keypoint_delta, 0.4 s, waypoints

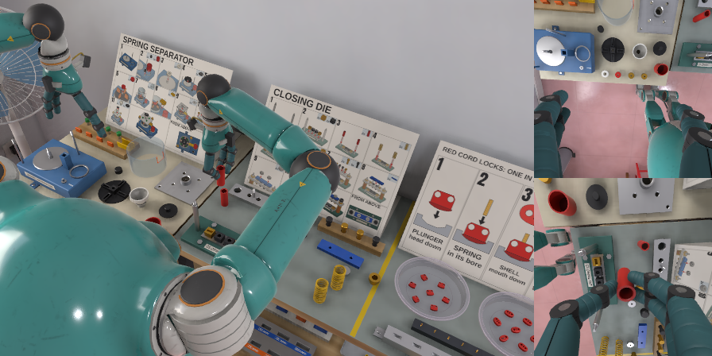R -97 804 841, 1 100 1, 50 -1 87, 11, tips 0 -13 145, 12 14 146, -12 15 147. L -416 666 852, 0 100 0, 87 0 -49, 126, tips 0 75 145, 12 -74 147, -12 -74 147. Base. Camera 1794, 2 70 71, 100 -3 0

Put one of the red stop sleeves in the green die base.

R442504459505499508494499489t500510496i500493497m500491497 L500500500 B500501500
